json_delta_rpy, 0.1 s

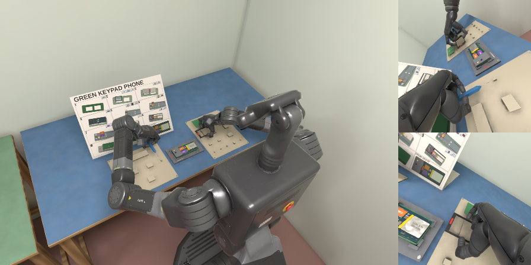R 478 -145 27, 0 18 -98, 100 -1 0, 31, tips 16 16 108, 16 78 109, 6 45 65, -10 42 58, -22 41 52. L 525 139 32, 0 0 -100, -8 100 0, 2, tips 18 -35 106, 18 -58 108, 6 -45 63, -10 -43 56, -22 -42 51. Base. Camera -214 440 1015, 53 -42 -74, -54 -84 9

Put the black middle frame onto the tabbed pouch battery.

{"right": {"position": {"x": -7.3, "y": 22.4, "z": -0.3}, "rotation": {"roll": -0.1, "pitch": -0.2, "yaw": 0.0}, "grip": 0.16}, "left": {"position": {"x": 0.0, "y": 0.4, "z": -0.1}, "grip": 0.00}}
